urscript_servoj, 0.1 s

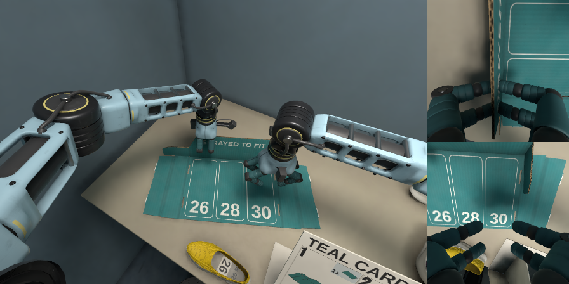R joints 71 37 -84 112 -106 90 -24, 409 -95 141, 0 0 -100, 13 -99 0, 37, tips 19 -27 111, 19 26 110, -19 26 110, -19 -26 111. L joints 78 18 -99 64 -96 73 -128, 553 98 68, 1 0 -100, -100 -7 -1, 0, tips 19 6 107, 19 -7 108, -19 -7 108, -19 6 108. Torso joints 813. Base. Head 9 52. Camera 129 11 645, 61 9 -79, 15 -99 0
servoj([1.2389, 0.6503, -1.4604, 1.9499, -1.8513, 1.5789, -0.4155]) # right
rq_move(171) # right
set_thumb([0.019, -0.027, 0.111]) # right
set_index([0.019, 0.026, 0.110]) # right
set_middle([-0.019, 0.026, 0.110]) # right
set_ring([-0.019, -0.026, 0.111]) # right
servoj([1.3540, 0.3120, -1.7250, 1.1150, -1.6742, 1.2794, -2.2337]) # left
rq_move(255) # left
set_thumb([0.019, 0.006, 0.107]) # left
set_index([0.019, -0.007, 0.108]) # left
set_middle([-0.019, -0.007, 0.108]) # left
set_ring([-0.019, 0.006, 0.108]) # left
set_torso([0.813])
set_base([0.000, 0.000, 0.0000])
set_head([0.1519, 0.9089])

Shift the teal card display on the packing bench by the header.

set_middle([-0.019, 0.027, 0.110]) # right
servoj([1.3521, 0.3158, -1.7234, 1.1541, -1.6741, 1.2818, -2.1629]) # left
set_thumb([0.019, -0.002, 0.101]) # left
set_index([0.019, 0.006, 0.097]) # left
set_middle([-0.019, 0.006, 0.096]) # left
set_ring([-0.019, -0.006, 0.097]) # left
set_base([0.000, 0.000, 0.0002])
